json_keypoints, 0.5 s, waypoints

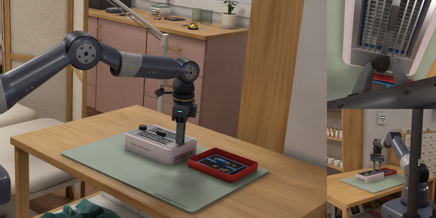R 689 -204 79, 1 1 -100, 80 59 1, 34. Camera -476 -1352 688, 65 69 -30, 74 -67 6
{"arm": {"points": [688.7, -204.7, 199.2, 667.7, -220.0, 79.0, 711.1, -188.1, 79.4]}}

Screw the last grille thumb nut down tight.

{"arm": {"points": [689.2, -204.8, 199.0, 680.5, -208.4, 78.9, 698.7, -200.1, 79.0]}}
